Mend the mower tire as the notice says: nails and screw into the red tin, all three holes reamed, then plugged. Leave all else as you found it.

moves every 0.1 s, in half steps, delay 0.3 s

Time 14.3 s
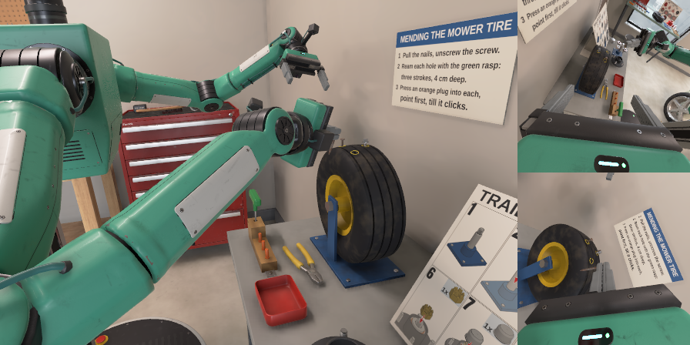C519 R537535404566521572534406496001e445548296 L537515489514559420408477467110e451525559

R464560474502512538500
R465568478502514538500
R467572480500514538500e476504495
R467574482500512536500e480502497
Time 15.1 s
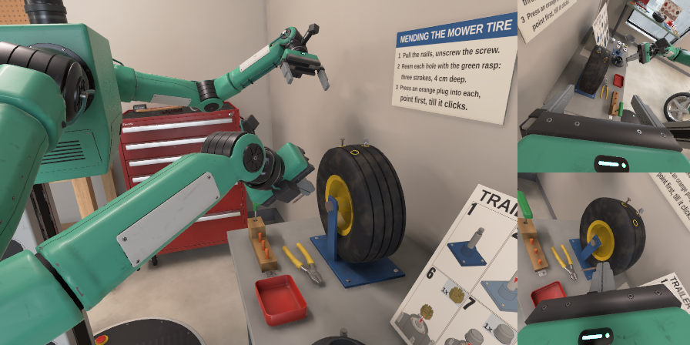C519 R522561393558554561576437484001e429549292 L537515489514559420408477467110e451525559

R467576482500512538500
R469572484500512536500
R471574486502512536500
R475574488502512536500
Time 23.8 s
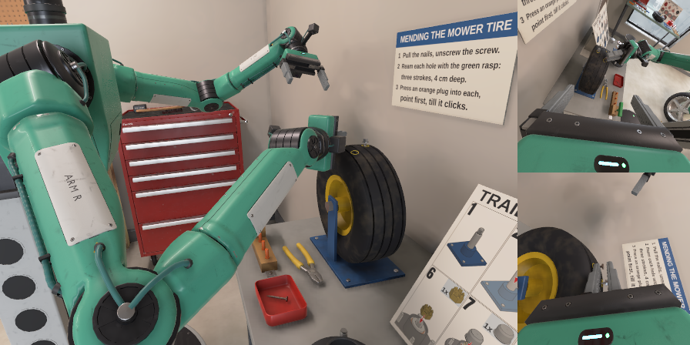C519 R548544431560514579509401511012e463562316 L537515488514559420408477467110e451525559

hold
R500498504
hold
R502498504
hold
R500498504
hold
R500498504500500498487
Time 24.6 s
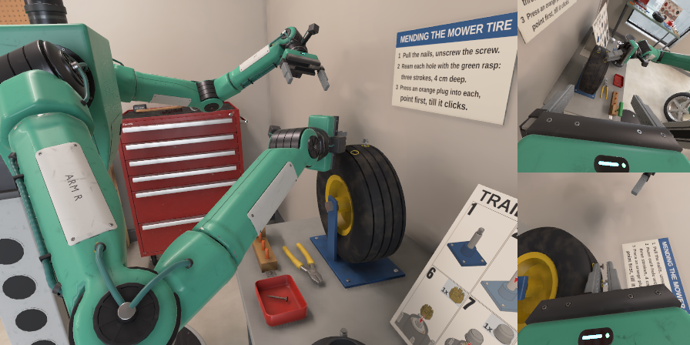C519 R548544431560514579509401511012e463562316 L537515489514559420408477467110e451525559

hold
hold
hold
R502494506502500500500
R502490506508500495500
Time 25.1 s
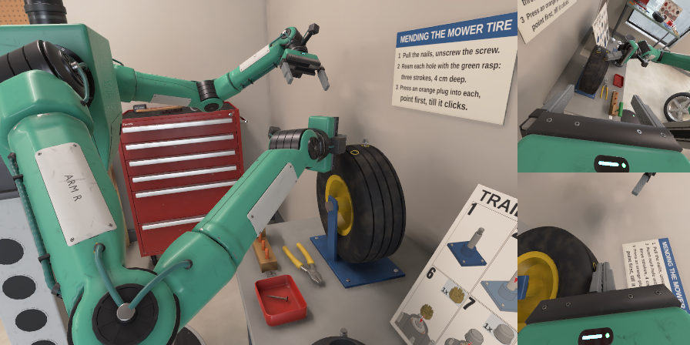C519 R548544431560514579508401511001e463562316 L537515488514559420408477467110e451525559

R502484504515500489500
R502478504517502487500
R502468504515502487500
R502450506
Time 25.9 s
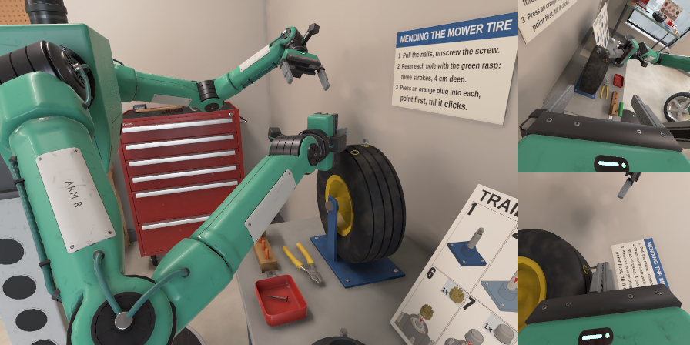C519 R549538432561501580500400501001e461565317 L537514489514559420408477467110e451525559

R496486500
hold
hold
hold
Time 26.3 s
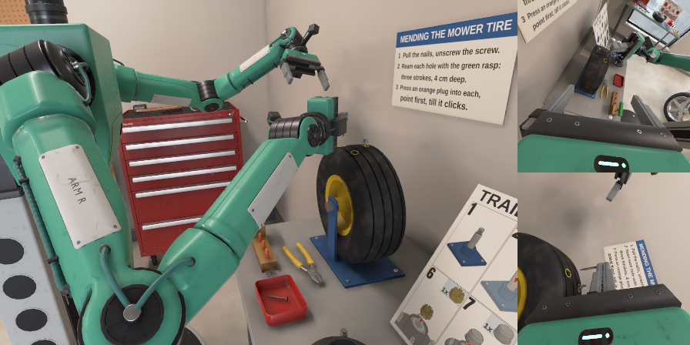C519 R549531432561500580500400500001e463564318 L537515489514559420408477467110e451525559

hold
R481500485501504510500
R464500470501506520500
R451502457500508528500
R447506451500510532500
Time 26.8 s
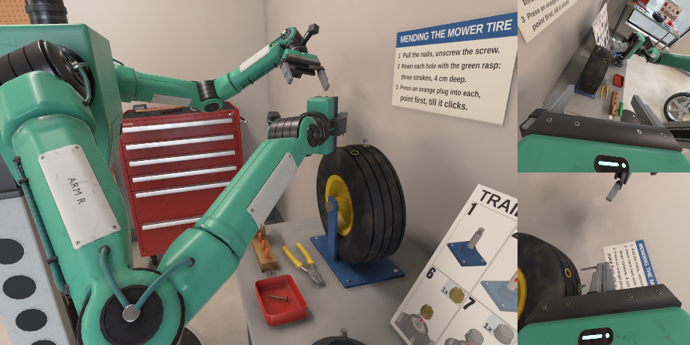C519 R549531432561500579500400500001e463564318 L537515489514559420408477467110e451525559

R445514449502512536500
R447522449502514538500
R453530451500514536500
R455540451500512536500
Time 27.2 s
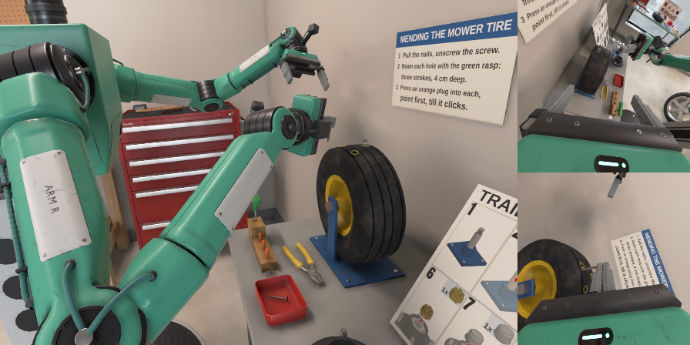C519 R539532422565513575521402498001e455565314 L537515489514559420408477467110e451525559

R459548453502512538500
R461556455502512538500
R467562458500512538500
R470568460500512538500
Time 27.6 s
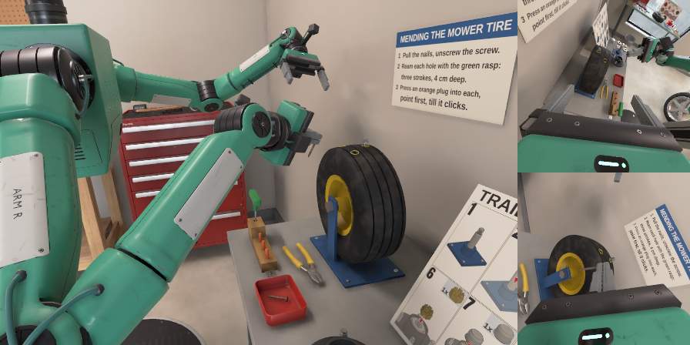C519 R529539412566530569546411494001e445564307 L537515489514559420408477467110e451525559

R472572460502512536500
R470574460502514536500
R470574460500514538500
R470574462500512538500
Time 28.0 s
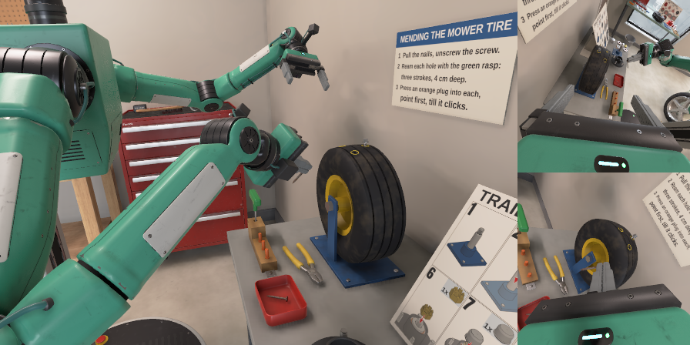C519 R523553403561546564568427488001e435562302 L537515489514559420408477467110e451525559

R472572462500512536500
R470574460502512538500
R470572460502512538500
R470574462500512536500
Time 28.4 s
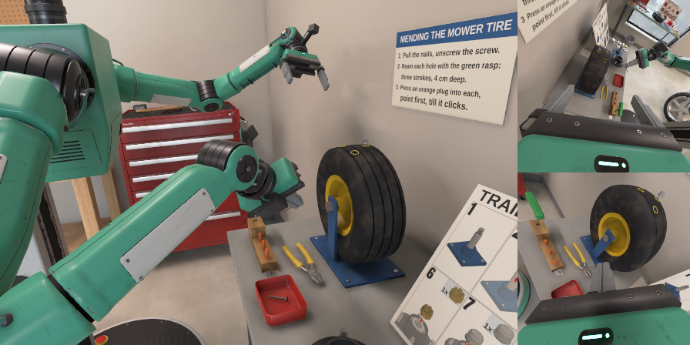C519 R517569394553561559583447480001e426561299 L537515489514559420408477467110e451525559

R472574468500512536500
R476574474502512536500
R483572481500512536500
R487566489500510532500
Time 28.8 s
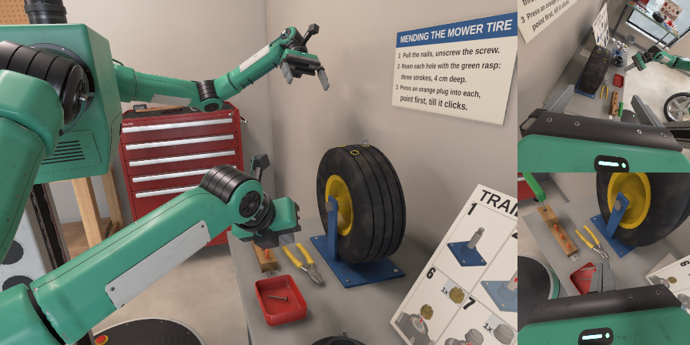C519 R511584386540573556592471472001e419560297 L537515489514559420408477467110e451525559

R492552496501508524500
R494540498501508518500
R496522500499504510500
hold
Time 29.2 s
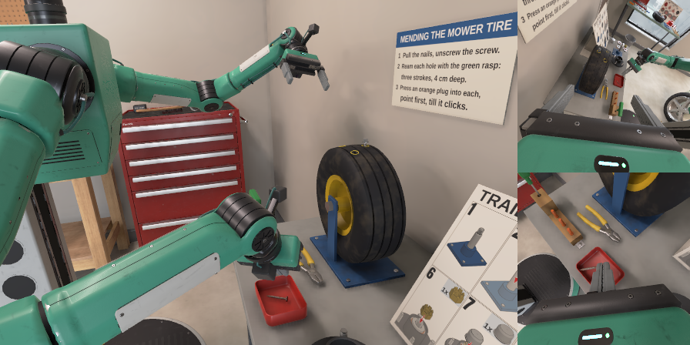C519 R508599383526580554593494464001e419561298 L537515489514559420408477467110e451525559

hold
hold
R498526500
R500556500
R498566500
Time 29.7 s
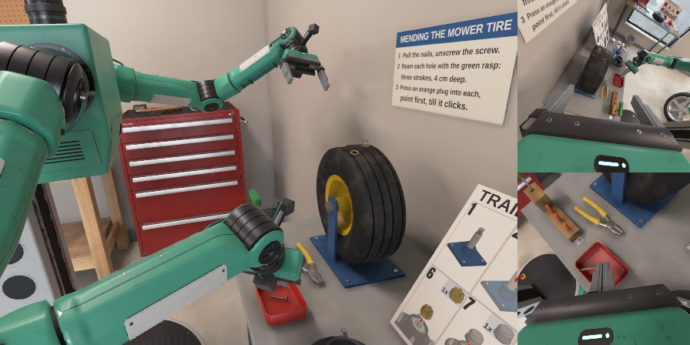C519 R508604383522582553593500462001e420562299 L537515489514559420408477467110e451525559

R498554500
R498532500
R498510502
hold
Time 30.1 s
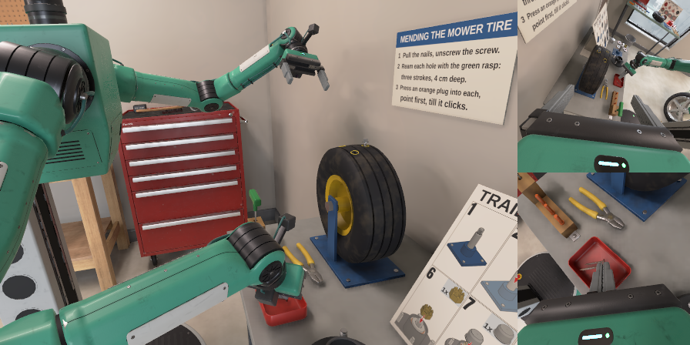C519 R508613383522582553593500462001e419565301 L537515489514559420408477467110e451525559

hold
R498498500500500500521
hold
hold
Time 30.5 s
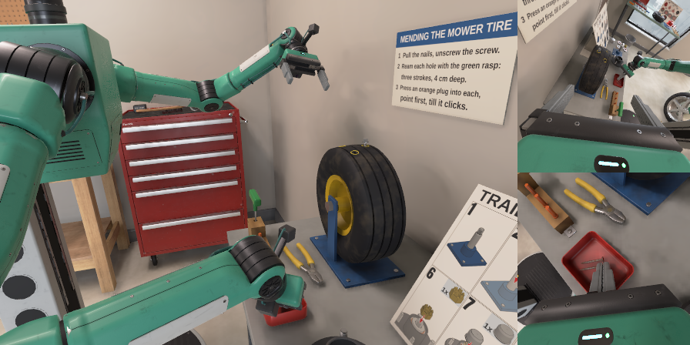C519 R508617383522582553593500462001e418566302 L537515489514559420408477467110e451525559

hold
R498492500500502500500
R498474500498510504500
R500452500498520508500
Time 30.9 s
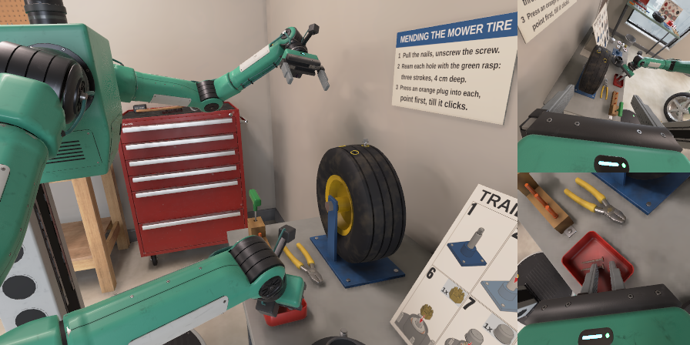C519 R508617383522582553593500462021e418566302 L537515489514559420408477467110e451525559

R502432502497526510500
R502422504497532512500
R505418508497534512500e525508510
R509418513497536514500
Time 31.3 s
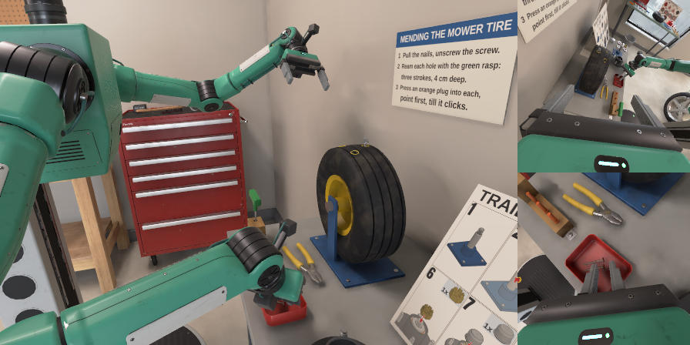C519 R508613382523583551590502456021e418566302 L537515489514559420408477467110e451525559

R513418519497536514500
R514418525497536514500
R516420527497534514500
R516420527499534514500
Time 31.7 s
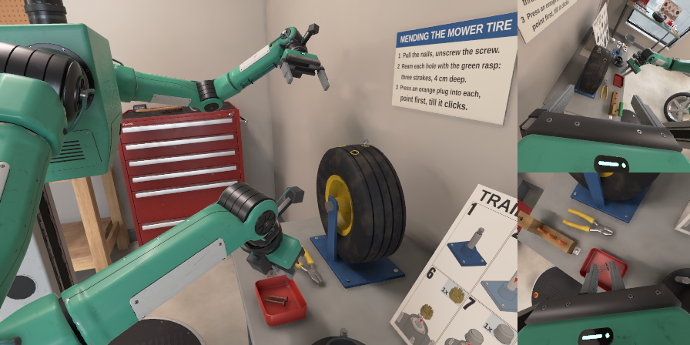C519 R510596384527586543576508436021e423566303 L537515489514559420408477467110e451525559

R516420527497536514500e592510542
R516420529497536514500e599504550
R516420529497536514500e606478537
R516420529497534514500e609448521
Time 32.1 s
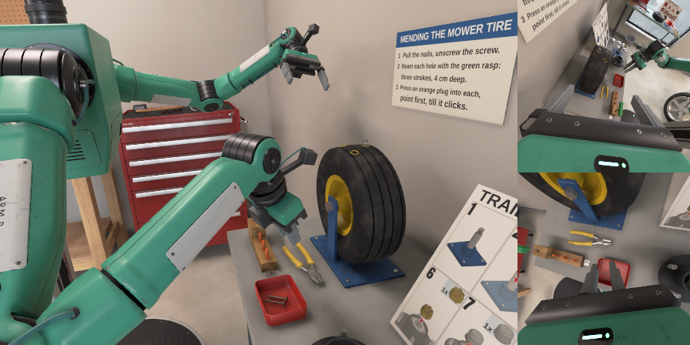C519 R513580389529589535556514418021e438567307 L537515489514559420408477467110e451525559

R516422527497534514500e607436519
R518422527497536514500e603434526
R520428529497536512500e594436534
R526430534499536512500e588434539
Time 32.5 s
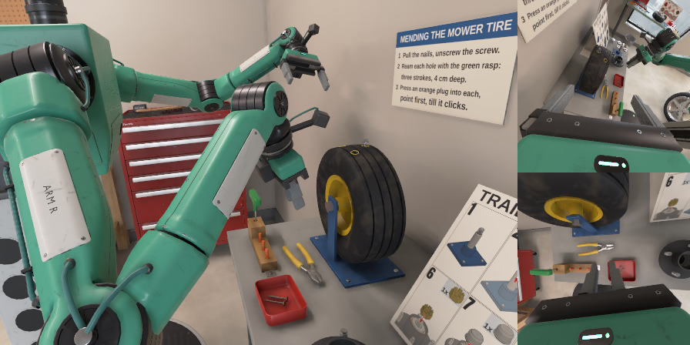C519 R517564395528593526532516407021e460563315 L537515489514559420408477467110e451525559

R530440534499536514500e580436541
R536448534497536514500e574434543
R542456537497536514500e565438544
R546462539497536512500e559438548
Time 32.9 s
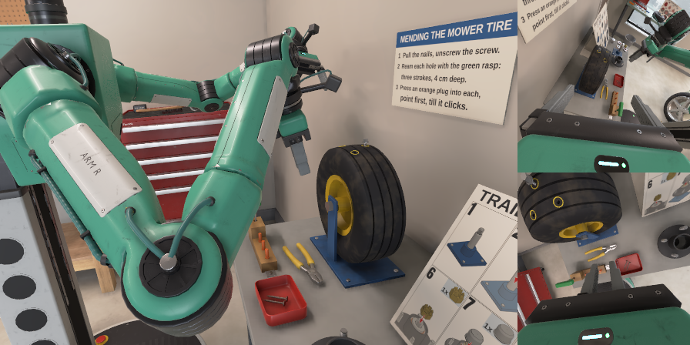C519 R522549401525595517505516401021e479549321 L537515489514559420408477467110e451525559

R550470539499534512500e551440545
R556476542499536512500e547438547
R561482544499536514500e545440551
R565488546497536514500e543440557
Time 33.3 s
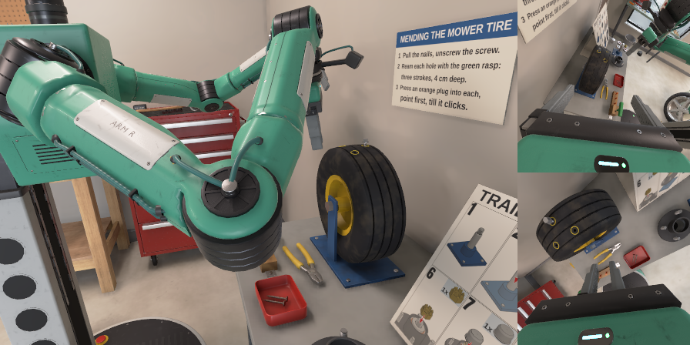C519 R531540408519598509477513403021e493536329 L537515489514559420408477467110e451525559

R567492544497534512500e537442554
R565492544497534512500e533438556
R561494544499534510500e529440556
R552496537499530510500e523444552
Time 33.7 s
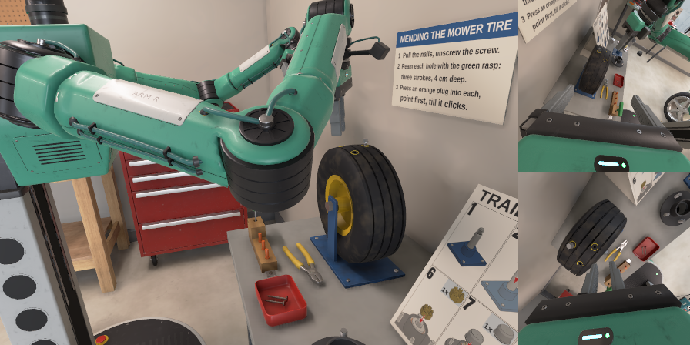C519 R544536417510599504452508413021e503523339 L537515489514559420408477467110e451525559

R536508526500524508500e514464537
R517516513500518506500e509484525
R504516504500510502500
hold
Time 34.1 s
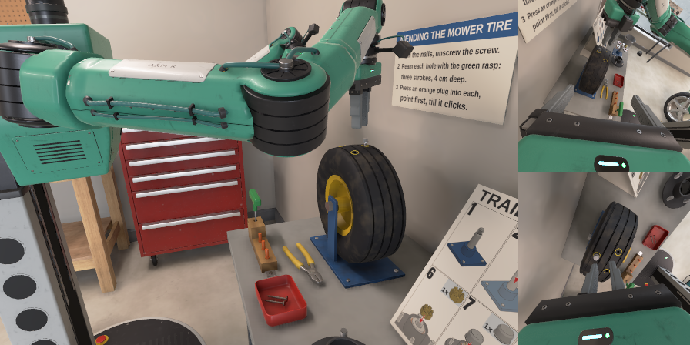C519 R557536425502600500432502426021e509510350 L537515489514559420408477467110e450525559

hold
hold
R498514500e502494502
R500530500e498492494
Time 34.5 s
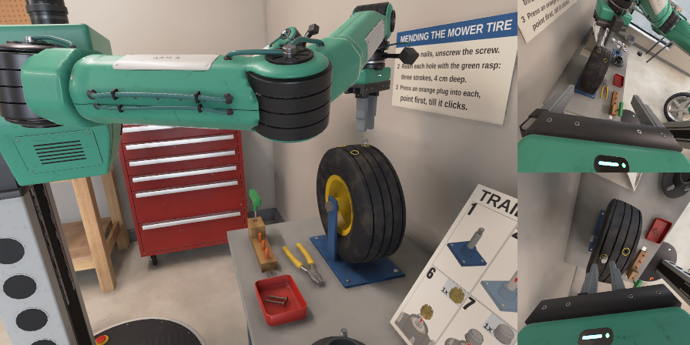C519 R560538426500600500426500433021e509508352 L537515489514559420408477467110e450525559

R500534498
R498526500
R496514500
hold
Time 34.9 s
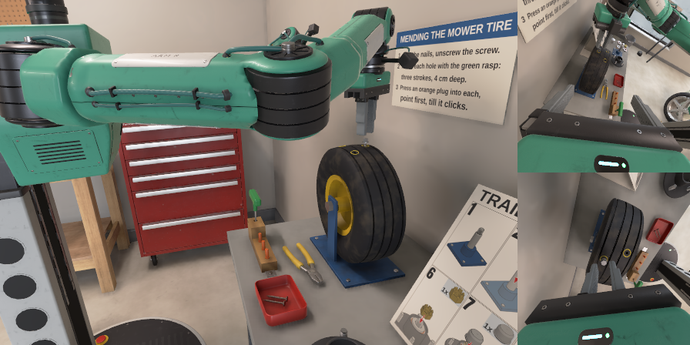C519 R560541426500600500426500432021e509507351 L537515489514559420408477467110e450525559

hold
R498496500500500500478
hold
hold
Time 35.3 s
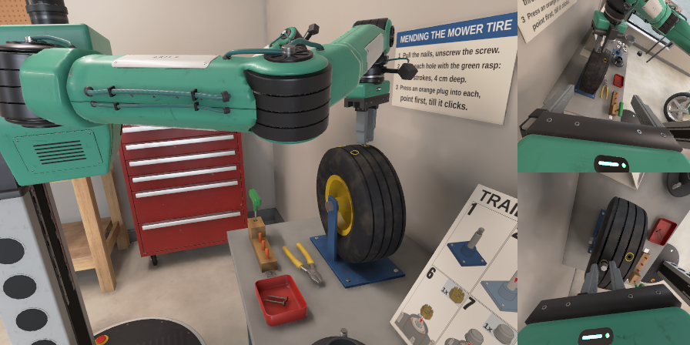C519 R560545426500600500426500432021e509508351 L537515489514559420408477467110e450525559

hold
R498498502500492500500
R498498502500454500500
R498496502500412498500
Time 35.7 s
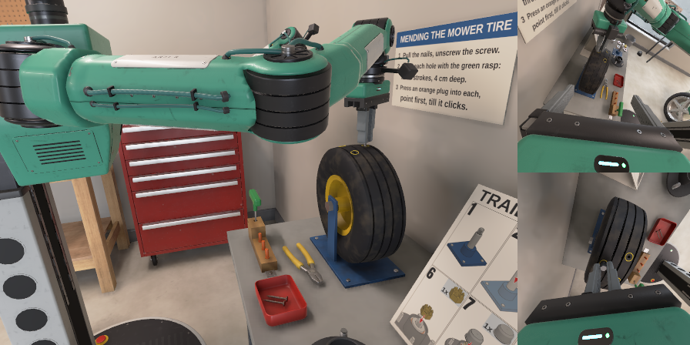C519 R560545426500600500426500432012e509508351 L537515489514559420408477467110e451525559

R500496502502388498500
R500496502502384498500
R500496502502382498500
R500496504502380498500
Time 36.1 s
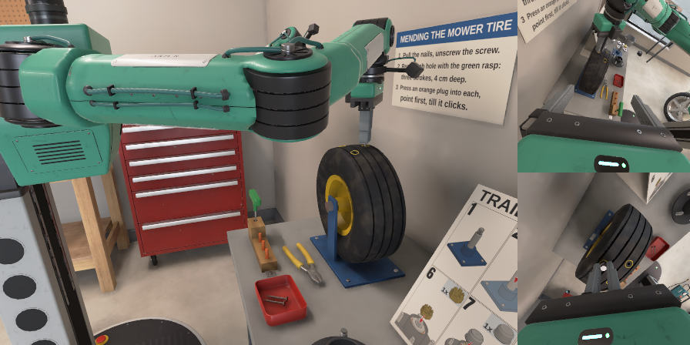C519 R560545426500600500459500409012e509508351 L537515489514559420408477467110e451525559

R500494504502380498500
R500494504504382496500
R500494506504384498500
R500494506504382498500
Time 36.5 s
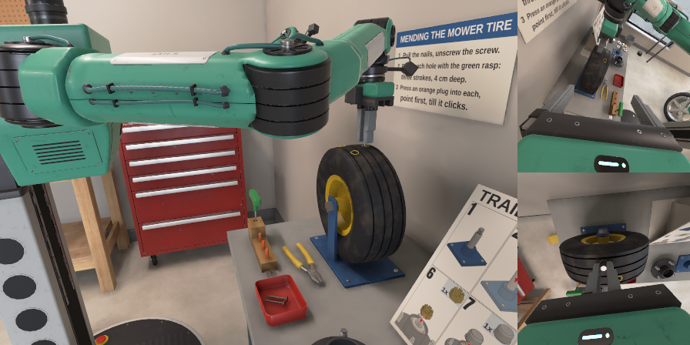C519 R560545426499600499540499408012e509507351 L537515489514559420408477467110e451525559

R498494506504382498500
R498494506504380498500
R498492506502382498500
R496492508502382498500
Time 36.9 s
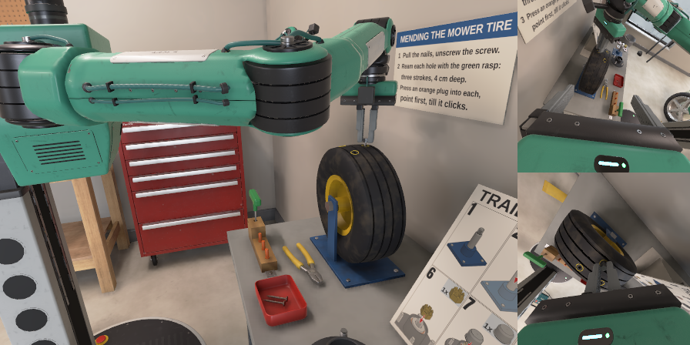C519 R560545425499600499594500467012e509506350 L537515488514559420408477467110e451525559

R496492508504382498500
R496492508504380498500
R496492506502380500500
R494492506502380500500
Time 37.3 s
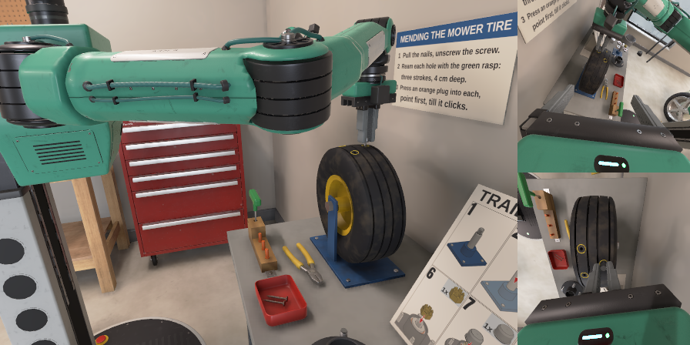C519 R561545425500600499588501547012e509505350 L537515489514559420408477467110e451525559

R494492506502382500500e502492506
R494490506502382498500e500490502
R494490506502382498500
R494490504502390500500
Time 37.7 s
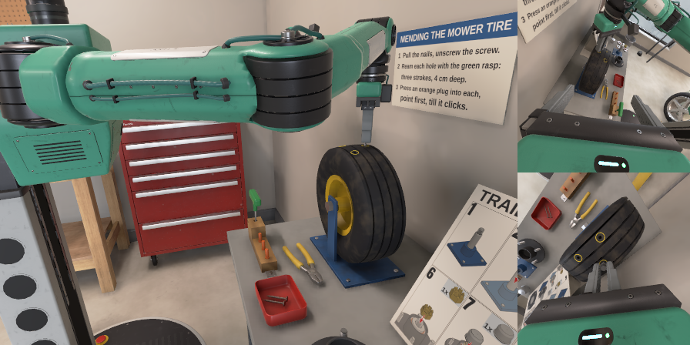C519 R561545426500600499524501597012e509505350 L537515489514559420408477467110e450525559

R494490504502428500500
R494490504502470500500
hold
hold
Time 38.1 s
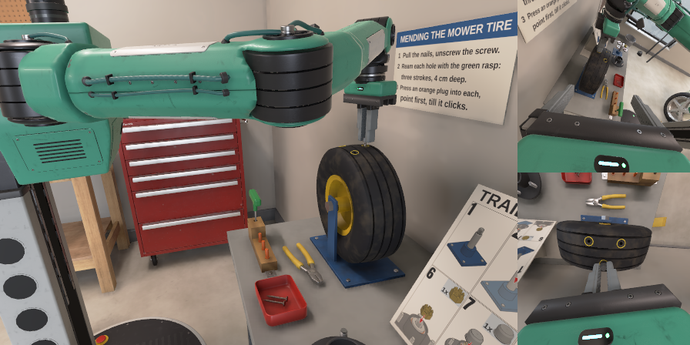C519 R561545426500600499450501586012e509503350 L537515489514559420408477467110e450525559

R496496500500500500500
hold
hold
hold
R498498500
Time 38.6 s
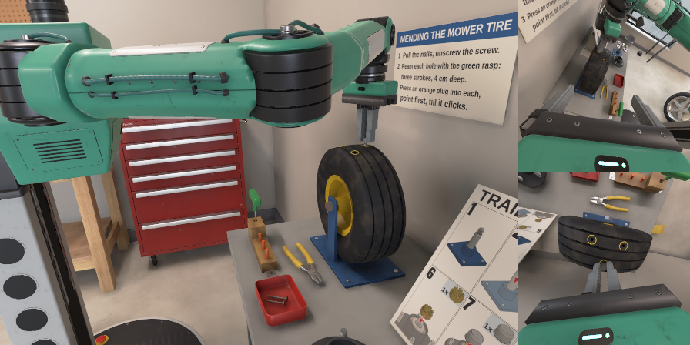C519 R561545426501600500445501584012e509503350 L537515489514559420408477467110e450524559

hold
hold
hold
R498498500500500500510
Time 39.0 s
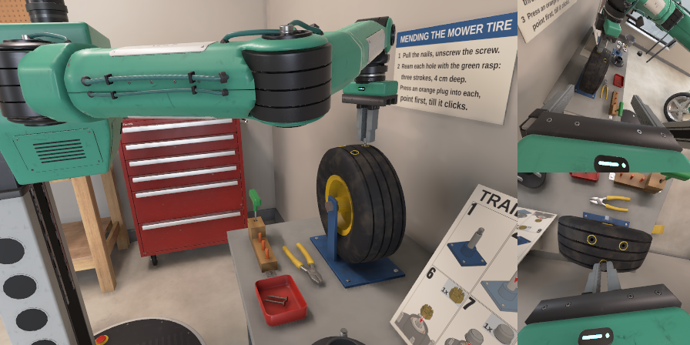C519 R561545426500600500445500584012e509503350 L537515489514559420408477467110e450525559

R498498500500500498509
hold
R496496500500526502500
R494492502500570502500
R494492502500600502500
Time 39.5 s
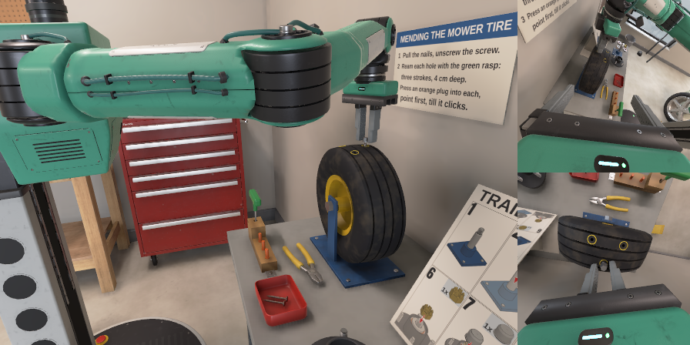C519 R561545426501600500445501584021e509503350 L537515489514559420408477467110e450525559

R496494502500610502500
R496498500500614502500
R498498500498614500500
R498498500498614500500
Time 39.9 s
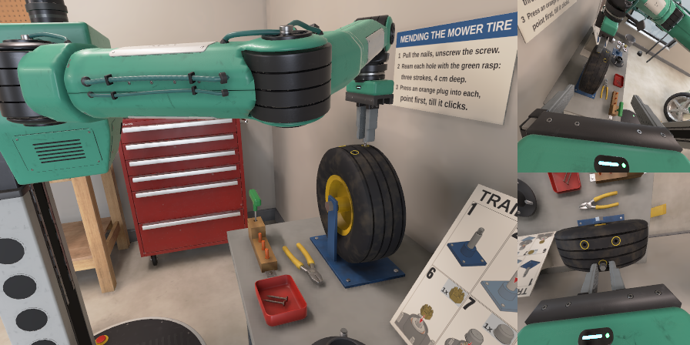C519 R561544426500600500483500599021e509503350 L537515489514559420408477467110e450525559

R498498500500612500500
R496498500500612502500
R496498500500612502500
R498498500498612502500
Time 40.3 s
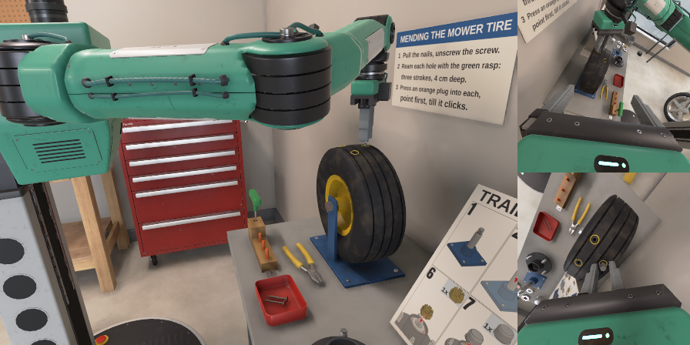C519 R561544426500600500560500580021e509504350 L537515489514559420408477467110e450525559

R498500500498612500500
R498498500498614500500
R496498500500612500500
R498496500500612500500
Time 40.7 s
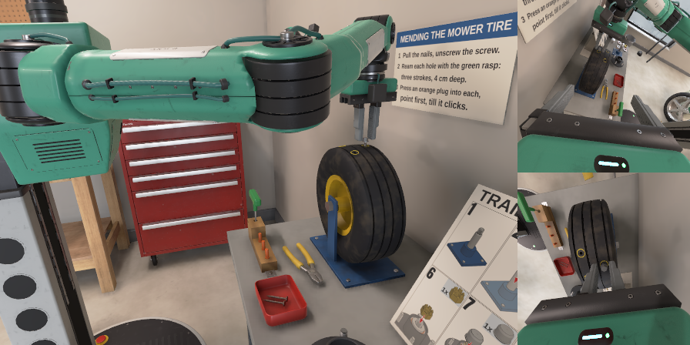C519 R560544426500600500599500513021e509505350 L537515489514559420408477467110e450525559

R498498500500614500500
R498498502500614502500
R496500500498612502500
R498498500498612502500
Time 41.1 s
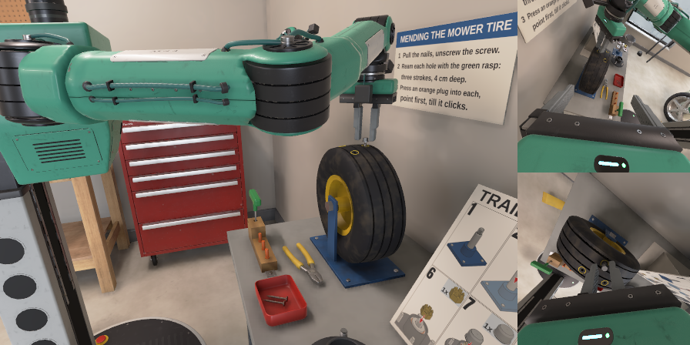C519 R560544426500600500578500437021e509506350 L537515489514559420408477467110e450525559

R498498500498614500500
R498498500500612500500
R496498500500614500500
R496498500500612502500
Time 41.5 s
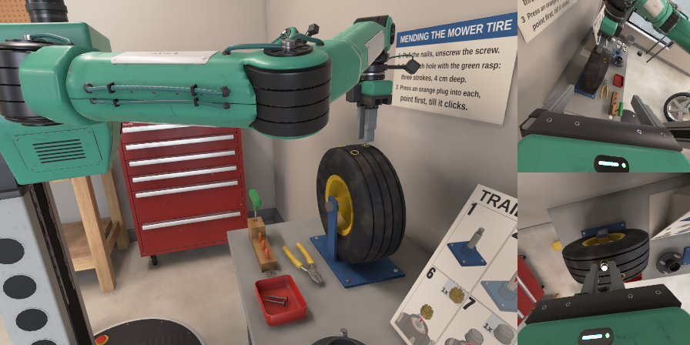C519 R561544426500600500508500400021e509507351 L537515489514559420408477467110e450525559

R498498500498612502500
R498498500498612502500
R498498502500612502500
R496498502500584500500
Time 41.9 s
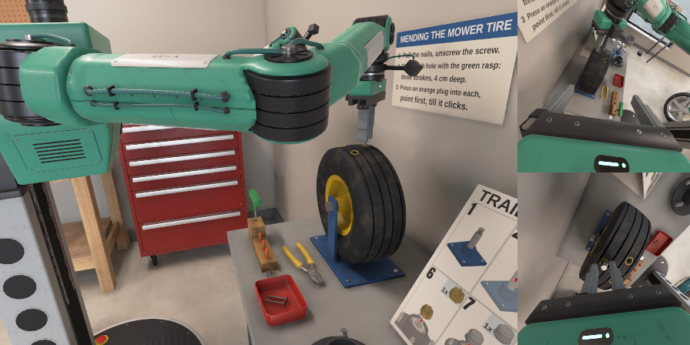C519 R560544426500600500434500425021e509509351 L537515489514559420408477467110e450525559

R496498500500542500500
hold
hold
R498498500500500500479
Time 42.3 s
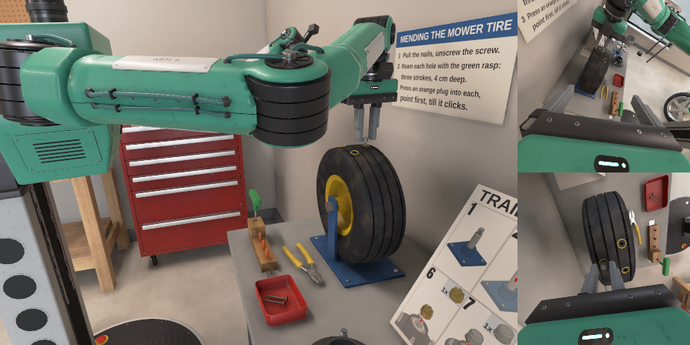C519 R560544426500600500401500489021e509510351 L537515489514559420408477467110e450525559

hold
hold
hold
R498498500500498500500
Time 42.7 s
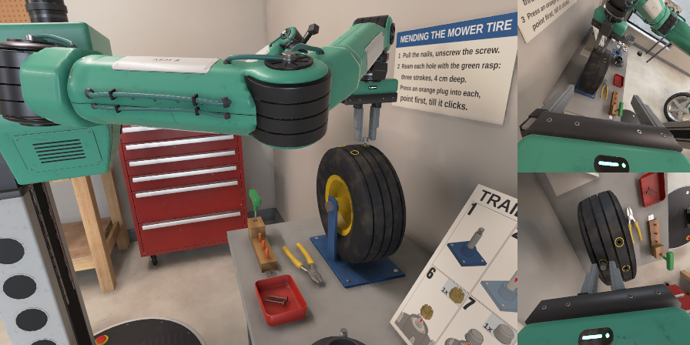C519 R560544426500600500400500494015e509510351 L537515489514559420408477467110e450525559

R498498500500470500500
R496498500500428498500
R498496500500398498500
R498496500500388498500
R498496500500386498500
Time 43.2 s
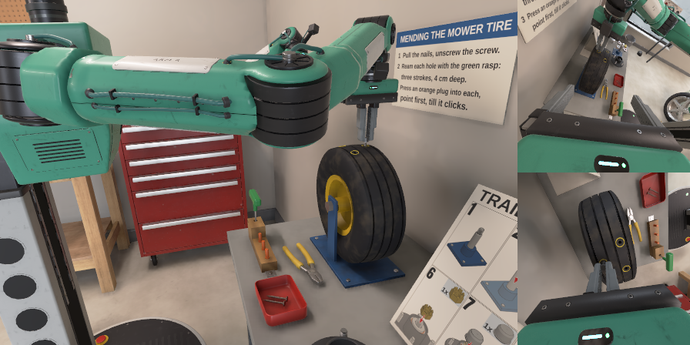C519 R561544426500600500401500487009e509510351 L537515489514559420408477467110e450525559

R498496500502386498500
R500496502502388498500
R500496502502388498500
R500496502502386498500
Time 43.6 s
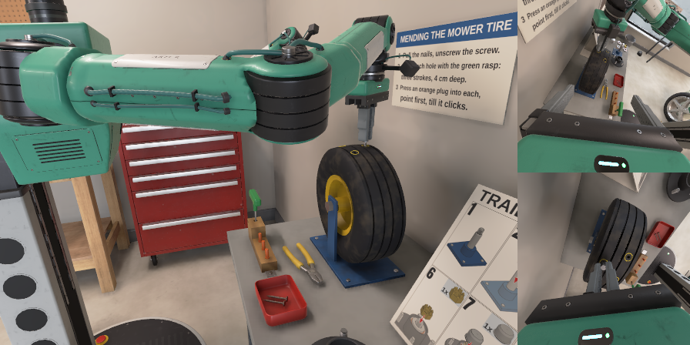C519 R560544426500600499437499422009e509509351 L537515489514559420408477467110e450525559

R500496502502386498500
R500494504504388498500
R500494504504386498500
R500494504504388498500
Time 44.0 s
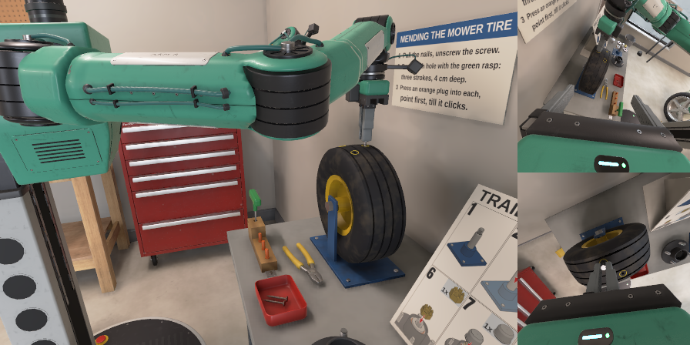C519 R560544426499600499512499401009e509507351 L537515489514559420408477467110e450525559

R498494504502386496500
R498494506502386496500
R498494506504386498500
R498494506504386500500
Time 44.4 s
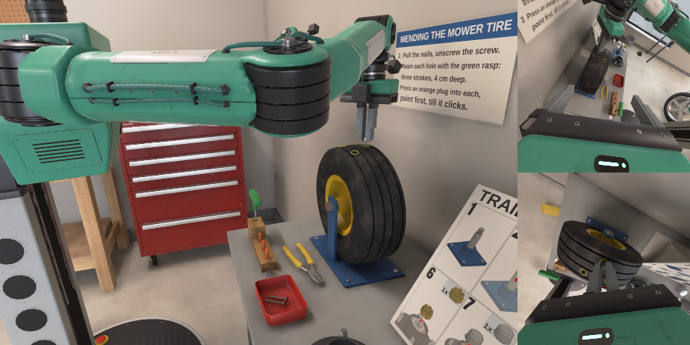C519 R560544426499600499579500439009e509506351 L537515488514559420408477467110e450525559

R496494506502386498500
R496494506502386498500
R496492506502386500500
R496492506502386500500
